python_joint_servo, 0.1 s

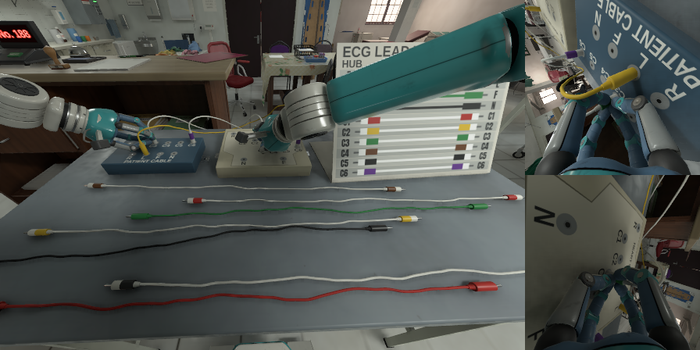R joints 69 25 -93 82 16 -47 136, 578 -28 905, 72 28 -64, 67 -53 52, 3, tips 0 -3 119, 12 0 122, 0 13 122, -6 0 122. L joints 50 54 -69 64 132 -30 -34, 606 297 904, 49 -60 -63, -78 3 -63, 5, tips 0 7 121, 14 0 121, 0 -11 122, -3 0 120. Torso joints 549. Base. Head -2 41. Camera 161 -4 1150, 75 -3 -66, -4 -100 0
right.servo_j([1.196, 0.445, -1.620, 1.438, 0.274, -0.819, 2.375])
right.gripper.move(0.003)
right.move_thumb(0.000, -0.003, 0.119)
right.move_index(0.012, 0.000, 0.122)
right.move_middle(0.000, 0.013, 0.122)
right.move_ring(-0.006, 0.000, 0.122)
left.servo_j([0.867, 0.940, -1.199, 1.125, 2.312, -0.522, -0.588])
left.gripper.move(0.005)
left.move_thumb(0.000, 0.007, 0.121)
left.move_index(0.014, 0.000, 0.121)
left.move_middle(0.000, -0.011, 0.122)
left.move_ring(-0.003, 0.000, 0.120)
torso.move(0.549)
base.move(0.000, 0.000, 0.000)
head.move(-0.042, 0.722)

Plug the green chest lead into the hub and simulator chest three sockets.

right.servo_j([1.201, 0.450, -1.619, 1.442, 0.288, -0.818, 2.369])
right.gripper.move(0.024)
right.move_thumb(0.000, -0.019, 0.123)
right.move_index(0.020, 0.000, 0.124)
right.move_middle(0.000, 0.020, 0.124)
right.move_ring(-0.019, 0.000, 0.124)
left.servo_j([0.874, 0.946, -1.208, 1.133, 2.306, -0.523, -0.574])
left.gripper.move(0.024)
left.move_thumb(0.000, 0.019, 0.123)
left.move_index(0.020, 0.000, 0.123)
left.move_middle(0.000, -0.020, 0.124)
left.move_ring(-0.019, 0.000, 0.123)
head.move(-0.040, 0.721)
